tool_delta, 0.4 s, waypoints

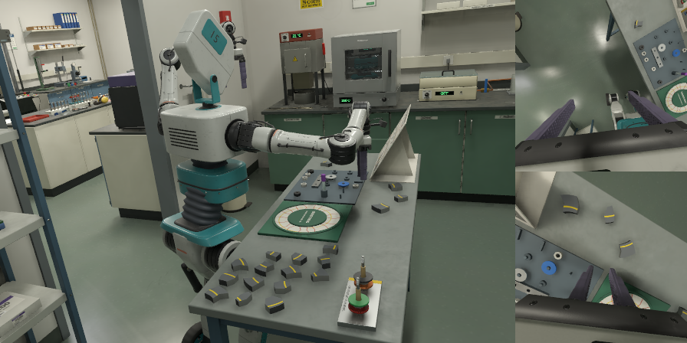R 354 578 1529, 0 100 -1, -3 -1 -100, 38. L -138 242 2001, 0 100 0, 72 0 -69, 128. Base. Camera 1519, -3 32 95, 100 10 0

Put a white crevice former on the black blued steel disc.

R500356561501500500500 L500500500500500500500 B500500500
